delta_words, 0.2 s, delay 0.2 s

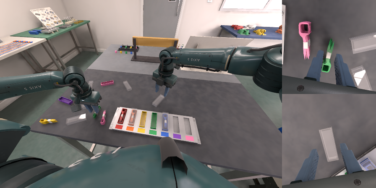R 114 398 401, 0 100 -1, 77 0 -64, 44. L -240 427 299, 0 100 0, -99 0 14, 23. Base. Head 13 46. Camera 469, 0 72 70, 100 0 0

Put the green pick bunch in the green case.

R right 0 L down 15 away 2 tipaway 0 close 23 B500500500
